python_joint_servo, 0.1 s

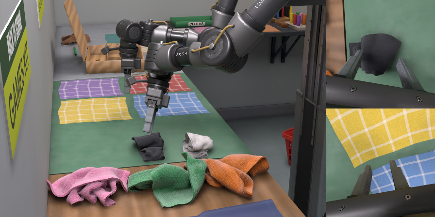R joints 14 -4 23 90 -44 -102 31, 491 -313 887, 6 -1 -100, -17 -99 0, 36. L joints 35 -10 -61 57 -57 -92 96, 472 1 852, 31 37 -88, -22 -87 -44, 68. Torso joints 931. Base. Camera 705 1404 1437, -18 -92 -34, -98 20 -1
right.servo_j([0.253, -0.064, 0.407, 1.574, -0.774, -1.776, 0.542])
right.gripper.move(0.036)
left.servo_j([0.604, -0.172, -1.061, 0.987, -0.990, -1.613, 1.675])
left.gripper.move(0.068)
torso.move(0.931)
base.move(0.000, 0.000, 0.000)

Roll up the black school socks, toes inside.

right.servo_j([0.253, -0.064, 0.408, 1.575, -0.775, -1.776, 0.541])
left.servo_j([0.623, -0.166, -1.135, 0.942, -0.935, -1.540, 1.672])
base.move(0.000, 0.000, -0.001)
